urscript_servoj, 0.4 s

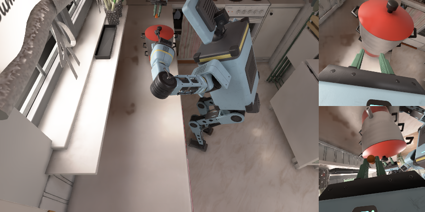R joints 142 30 -92 53 -36 94 -69, 603 -159 295, -13 70 -71, -98 -20 -1, 20. L joints -18 127 69 129 95 -38 -153, 469 90 218, 45 -62 -65, -82 -58 -2, 44. Torso joints 358. Base. Camera 28 1003 971, 25 -53 -81, -90 -43 0
servoj([2.4862, 0.5269, -1.6071, 0.9187, -0.6328, 1.6468, -1.1956]) # right
rq_move(209) # right
servoj([-0.3215, 2.2229, 1.1996, 2.2563, 1.6623, -0.6699, -2.6741]) # left
rq_move(154) # left
set_torso([0.358])
set_base([0.000, 0.000, 0.0000])

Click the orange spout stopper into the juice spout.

servoj([2.3536, 0.5543, -1.6193, 0.8472, -0.6679, 1.7223, -1.4478]) # right
rq_move(254) # right
servoj([-0.5637, 2.2560, 1.1212, 2.2703, 1.2771, -0.4530, -2.6033]) # left
set_base([0.000, 0.000, 0.0003])
